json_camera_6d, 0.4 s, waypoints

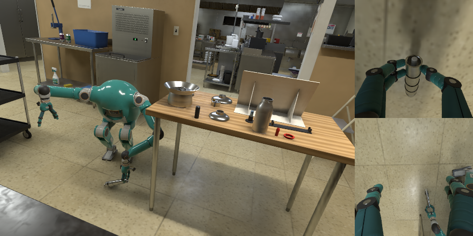R -947 21 1628, -11 91 40, 31 -35 88, 126, tips 0 -75 146, 12 74 147, -12 74 147. L -425 505 1813, -11 92 38, -19 36 -91, 28, tips 0 22 145, 12 -24 147, -12 -22 146. Base. Camera 1336, 10 -91 -40
{"right": {"position": [-0.947, 0.021, 1.628], "rotation": [-0.944, -0.219, 0.248, 0.313, -0.346, 0.884], "gripper": 0.126, "thumb": [0.000, -0.075, 0.146], "index": [0.012, 0.074, 0.147], "middle": [-0.012, 0.074, 0.147]}, "left": {"position": [-0.425, 0.505, 1.813], "rotation": [0.976, 0.169, -0.137, -0.190, 0.358, -0.914], "gripper": 0.028, "thumb": [0.000, 0.022, 0.145], "index": [0.012, -0.024, 0.147], "middle": [-0.012, -0.022, 0.146]}, "base": [0.000, 0.000, 0.000]}

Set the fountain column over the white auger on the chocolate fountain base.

{"right": {"position": [-0.947, 0.021, 1.628], "rotation": [-0.944, -0.219, 0.248, 0.313, -0.346, 0.884], "gripper": 0.126, "thumb": [0.000, -0.075, 0.146], "index": [0.012, 0.074, 0.147], "middle": [-0.012, 0.074, 0.147]}, "left": {"position": [-0.458, 0.462, 1.803], "rotation": [0.976, 0.170, -0.135, -0.189, 0.361, -0.913], "gripper": 0.012, "thumb": [0.000, 0.014, 0.142], "index": [0.012, -0.016, 0.145], "middle": [-0.012, -0.018, 0.145]}, "base": [0.000, 0.000, 0.000]}
